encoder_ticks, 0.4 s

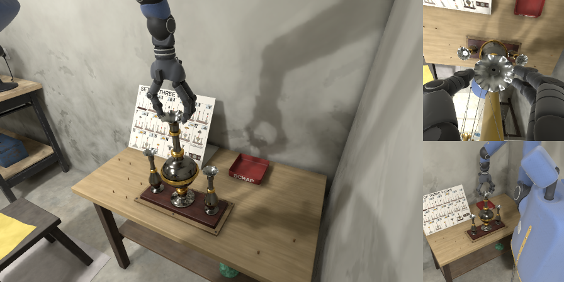R joints 16 139 -55 132 -39 18 -100, 276 -702 1145, -1 0 -100, -88 -48 1, 79, tips 0 -51 176, 15 50 178, -15 52 178. Torso joints 807. Base. Camera -375 -378 1493, 67 -50 -54, -61 -79 -2
2236,3633,1425,3550,1601,2252,912,79,0,-51,176,15,50,178,-15,52,178,807,0,0,2048

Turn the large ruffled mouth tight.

2267,3616,1421,3548,1570,2253,1430,64,0,-39,175,15,40,177,-15,40,177,808,0,0,2048
